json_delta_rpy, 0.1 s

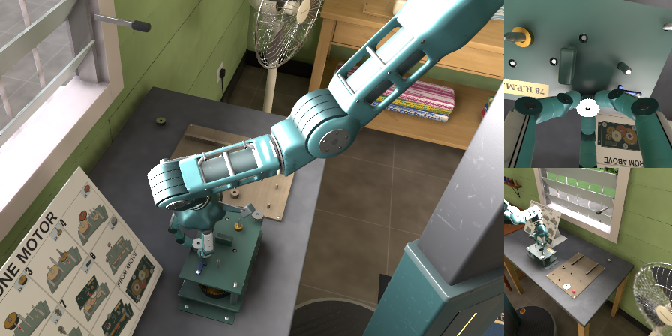R 172 416 93, 0 -1 -100, -52 85 -1, 20, tips 0 -18 152, 15 9 152, -16 9 152. Base. Camera -383 618 892, 63 -34 -70, -40 -91 9

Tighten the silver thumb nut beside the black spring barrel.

{"arm": {"position": {"x": -0.1, "y": -0.3, "z": 0.1}, "grip": 0.15, "middle": {"middle_x": -0.9, "middle_y": 0.7, "middle_z": -0.2}}}
